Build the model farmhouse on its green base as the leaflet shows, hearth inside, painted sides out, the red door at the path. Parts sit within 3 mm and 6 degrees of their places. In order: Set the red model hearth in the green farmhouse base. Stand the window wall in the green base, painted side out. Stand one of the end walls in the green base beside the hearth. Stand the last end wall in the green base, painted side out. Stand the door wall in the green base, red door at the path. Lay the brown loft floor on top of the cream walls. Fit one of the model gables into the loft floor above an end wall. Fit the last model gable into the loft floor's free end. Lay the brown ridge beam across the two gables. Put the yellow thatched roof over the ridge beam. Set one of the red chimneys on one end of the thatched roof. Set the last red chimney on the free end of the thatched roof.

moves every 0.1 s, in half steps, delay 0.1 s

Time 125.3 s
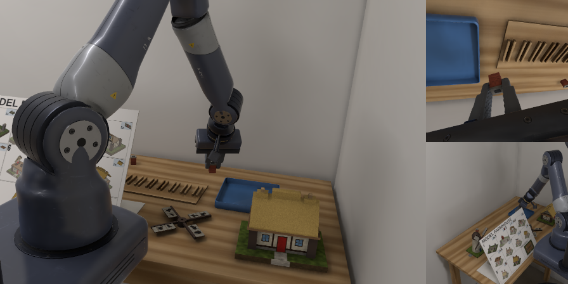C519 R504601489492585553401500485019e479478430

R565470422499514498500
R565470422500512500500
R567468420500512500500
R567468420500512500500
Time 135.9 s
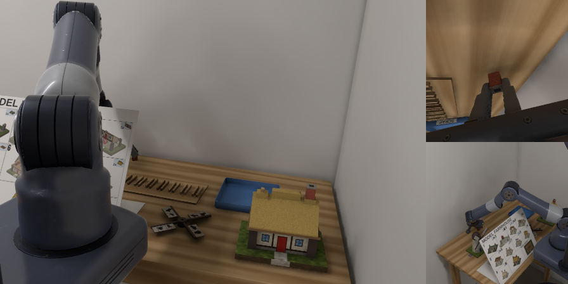C519 R443614539556582513477500597019e424508468

R564468420500510500500
R566470419500510500500
R566470419500510500500
R567468418500510500500
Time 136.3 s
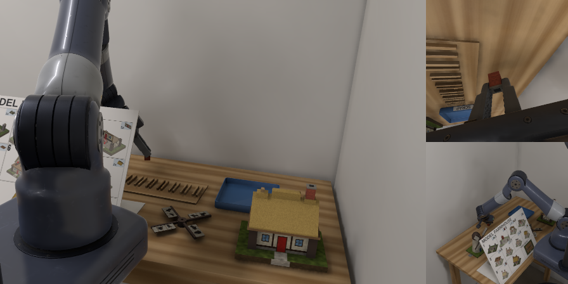C519 R457607522557582510484499599019e432494460

R567468418499510498500
R566470419499508498500
R564472420500508500500
R564470420500510500500
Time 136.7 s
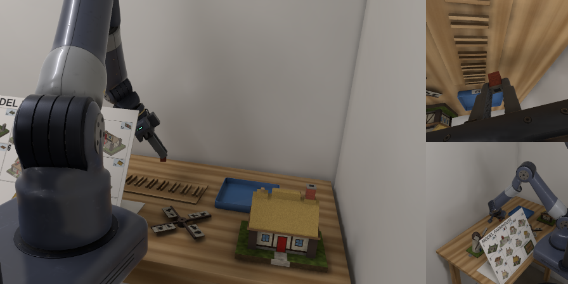C519 R469602507558581507489499599019e438485453

R566470419500510500500
R564470420500508500500
R565470422499508498500
R564470420497510499500
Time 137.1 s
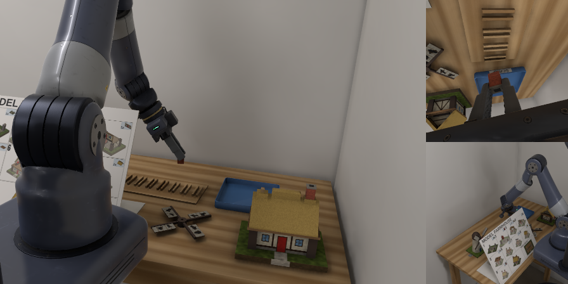C519 R485595488558582503496499600019e447474439

R564470420500510500500
R563472423500508500500
R565472422499508498500
R564472420499510498500
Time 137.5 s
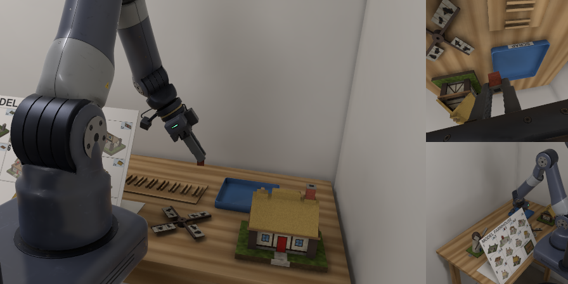C519 R497589472558582499502499600019e452469430

R562470421500510500500
R564470420500508500500
R565470422499508498500
R564472424499510498500
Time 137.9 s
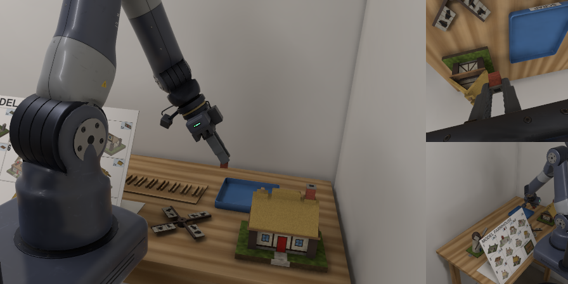C519 R512583455557582496509499600019e455465416

R561476426500510500500
R556484429500508500500
R545498443499506498500
R531518463499504498500
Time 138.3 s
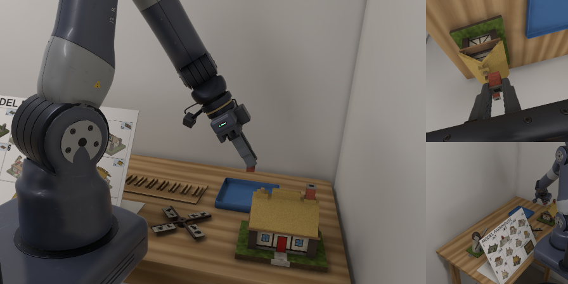C519 R526578437557582491516499599019e458462406

R518522480
hold
R501502497
hold
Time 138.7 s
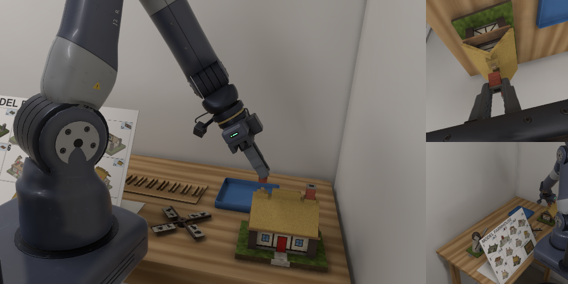C519 R530581433557581490517500599019e461463407

hold
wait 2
R498500501
hold
hold
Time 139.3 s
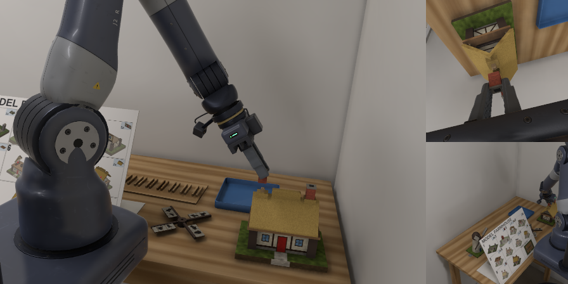C519 R529581433557581490517500599019e461463407

hold
R503510501
R504520502497502499500
R504518502
R500514500
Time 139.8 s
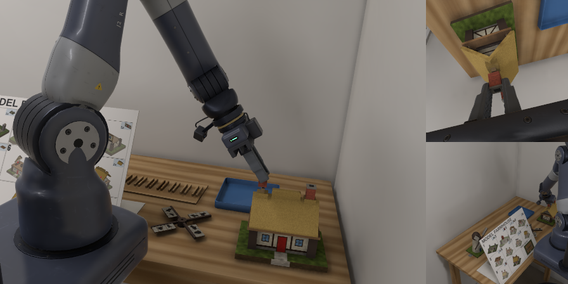C519 R530584434557581489518501598019e463464410

R499512498
R501514497
R499512498
hold
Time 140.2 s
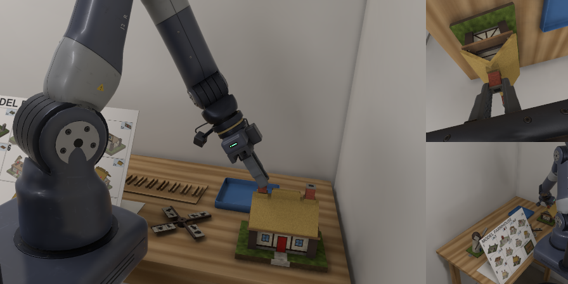C519 R530587434558581489518501598019e466466412

hold
hold
R500500500500500500512
hold
hold
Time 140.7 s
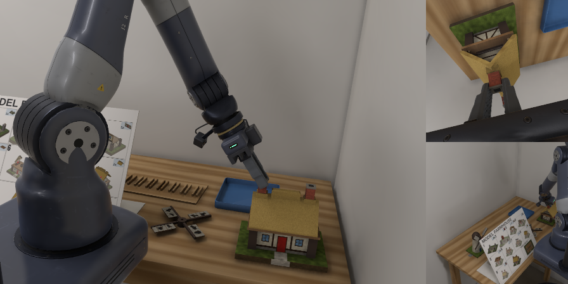C519 R530587434558581489518501598028e466466412

hold
hold
hold
R500482500
R497462499
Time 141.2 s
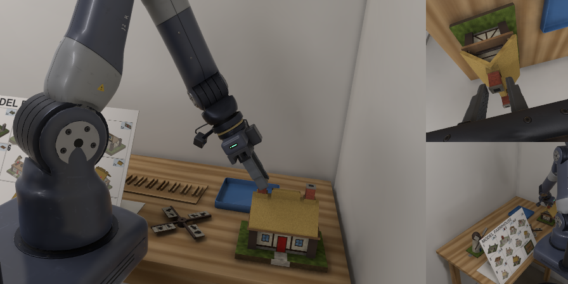C519 R530587434558581489518501598031e466466412

R487442501
R473432505
R451430508
R436434510500500500519
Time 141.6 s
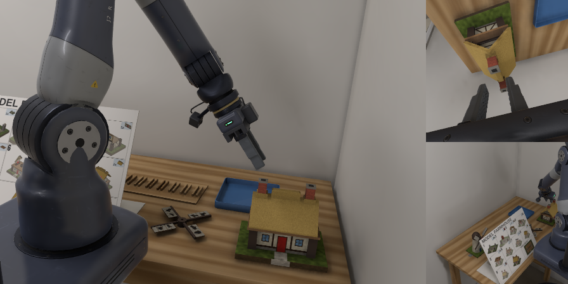C519 R526574435558581489518501598031e456462404

R430440512
R428444513
R439454511
R451462508
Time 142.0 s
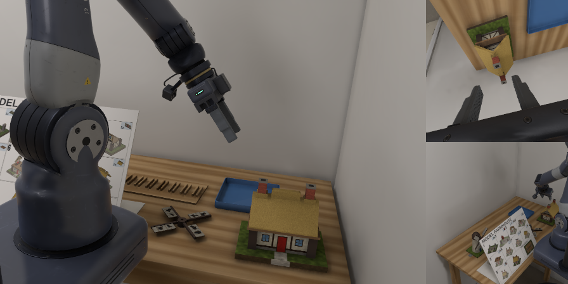C519 R510561437558581489518500598050e442459391

R474480504
hold
hold
hold
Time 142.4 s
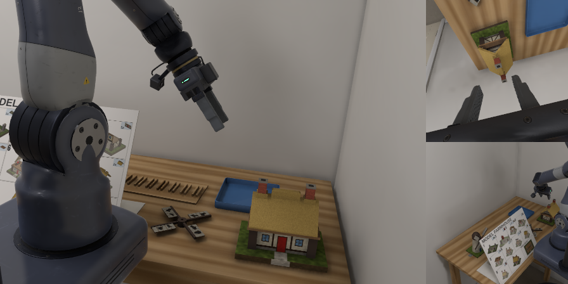C519 R505557438558581489518501598050e438459385

hold
R521502497501500502500
R544508492500500504500
R566522489502500508500
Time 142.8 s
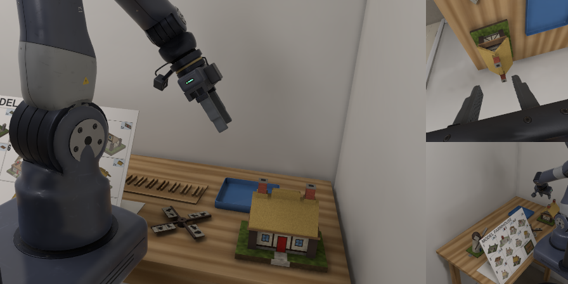C519 R508558437557582489518500598050e439459386

R581536487502500508486
R589546484502500508500
R587550485502500508500
R581556487502500508500
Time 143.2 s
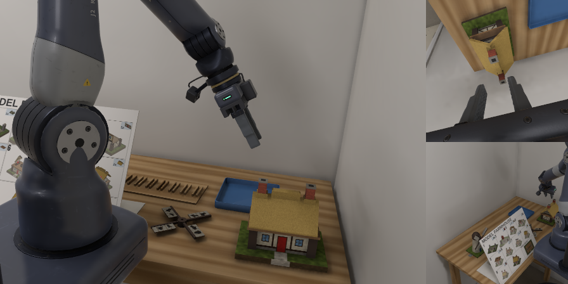C519 R528567434550586491518500598036e451460398

R572562487501500506500
R549560492
R526550496501500502500
R510528497
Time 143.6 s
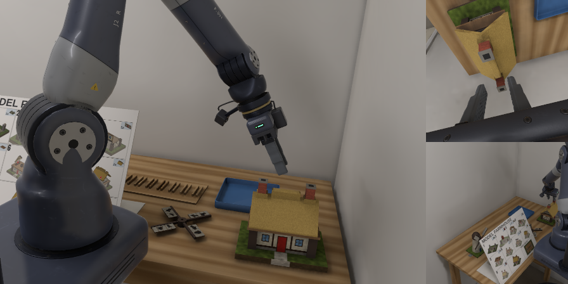C519 R539579432547588491518500598036e464464405

R502508499
hold
hold
R503522498
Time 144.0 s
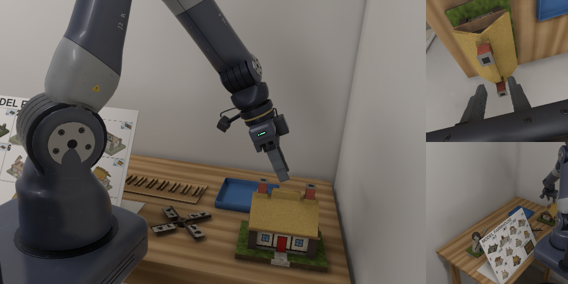C519 R540581432547588491518500598036e467465407

R507542496499500498500
R510550497
R508544498
R505526497
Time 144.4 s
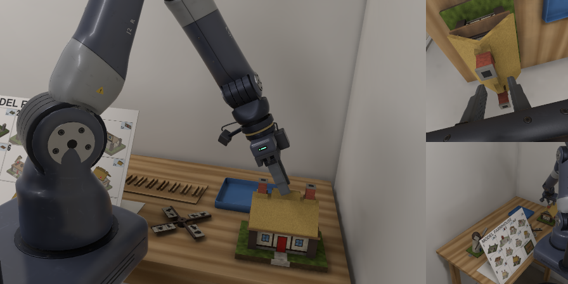C519 R541590431548587491518501598036e473468410

R502508499
hold
hold
R500498500500498500471
hold
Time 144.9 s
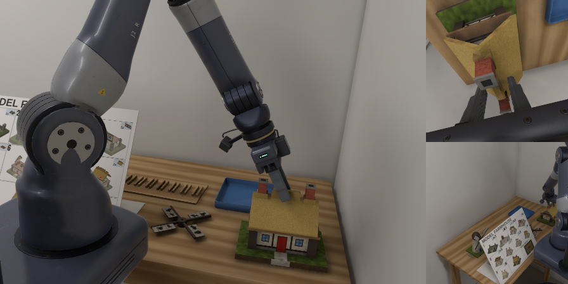C519 R542592431548587491518500598036e476469412

hold
hold
hold
hold
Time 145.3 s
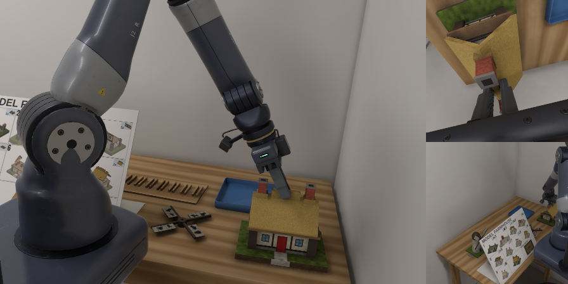C519 R542592431548587491517501599014e476469412

hold
R499496498
R499494498
R502494499
R504498500
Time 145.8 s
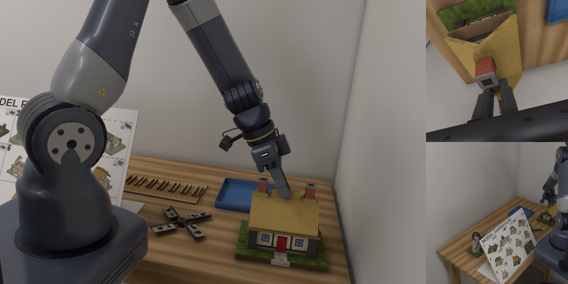C519 R542592431548587491517500598014e475469412

R503502498
hold
R499502498
hold
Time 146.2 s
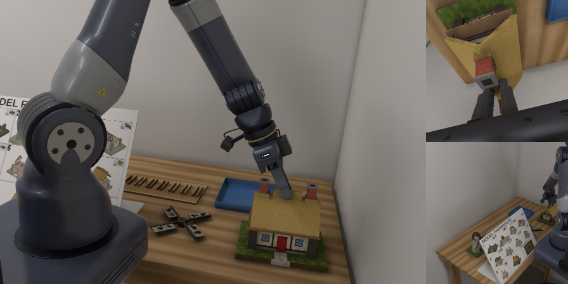C519 R543592431548587491517500599014e476469412

hold
hold
R500498500500500500513
hold
